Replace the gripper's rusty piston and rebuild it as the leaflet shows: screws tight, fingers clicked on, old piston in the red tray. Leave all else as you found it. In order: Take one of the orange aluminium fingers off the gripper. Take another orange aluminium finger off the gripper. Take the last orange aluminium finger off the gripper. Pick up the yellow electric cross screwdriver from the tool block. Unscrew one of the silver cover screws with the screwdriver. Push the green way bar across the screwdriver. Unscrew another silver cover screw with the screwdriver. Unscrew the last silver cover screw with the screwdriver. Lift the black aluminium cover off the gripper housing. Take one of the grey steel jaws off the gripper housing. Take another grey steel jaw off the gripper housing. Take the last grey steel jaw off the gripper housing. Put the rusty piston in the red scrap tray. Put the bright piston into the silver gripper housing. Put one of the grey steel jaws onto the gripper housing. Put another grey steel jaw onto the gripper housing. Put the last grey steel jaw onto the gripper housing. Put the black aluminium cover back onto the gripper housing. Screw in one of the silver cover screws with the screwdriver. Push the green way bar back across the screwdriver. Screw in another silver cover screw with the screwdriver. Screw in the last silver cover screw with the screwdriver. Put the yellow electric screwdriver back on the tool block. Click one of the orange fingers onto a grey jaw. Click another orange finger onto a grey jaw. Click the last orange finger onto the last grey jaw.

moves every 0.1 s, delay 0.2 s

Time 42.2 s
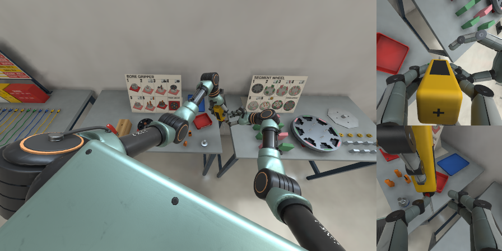C556 R564659368447567552563490577034t500474646i512525647m488525647e568610263 L548651371537591483569461439036t500526645i512474647m488474646e485600312

R505495493 L492497498500500500500
R513490486 L482496499501499501500
R522485478 L467496501501499503500
R526482473 L455495502501499505500
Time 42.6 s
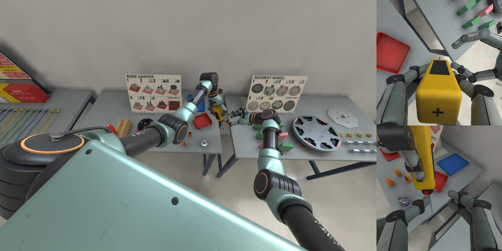C556 R566657366447567552563490577034t500474646i512525647m488525647e568611260 L545651371536592484569462439036t500527645i512474647m488474646e483603311

R520488474499500498500 L447495503502498505500
R511495476498499497500 L444495503502498505500
R508498470496499495500 L445495504502498506500
R512499460494498493500 L443495505502498506500
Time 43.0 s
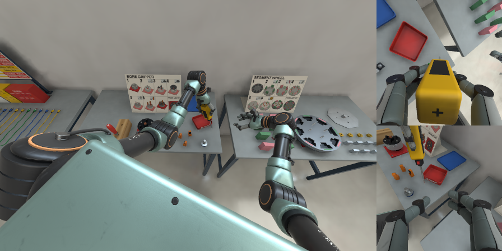C556 R575652356449569551562489577034t500474646i512525647m488525647e572617253 L523650373530594487573468440036t500527645i512474647m488474646e471610310

R514499453494498492500 L445495504501498506500
R516499449493498491500 L445495503502498506500
R517499446492497490500 L444495504504498505500
R517499447493497491500 L444495503504498504500
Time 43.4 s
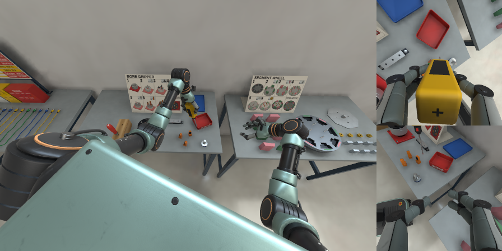C556 R581652336457579543559489580034t500474646i512525647m488525647e573623240 L499648376522597491578477442036t500527645i512474647m488474646e456614310

R515499449493497491500 L445495503503498504500
R516499449492497491500 L445495504503498505500
R517499448492498491500 L444495505501497507500
R517499448492498491500 L446495504500497508500
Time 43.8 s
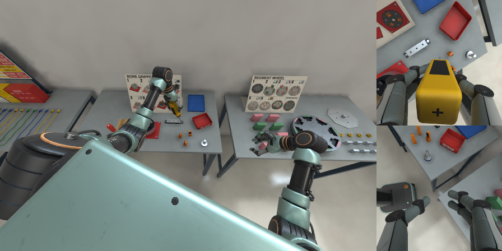C556 R589652314468589532555490583034t500474646i512525647m488525647e577627226 L475647378516599497581485443036t500527645i512474647m488474646e437614310

R517500449492497492500 L447495503501498508500
R517500449492497492500 L447494504502498507500
R517499448492497491500 L447495504502498506500
R516499448492497491500 L451495503502498505500
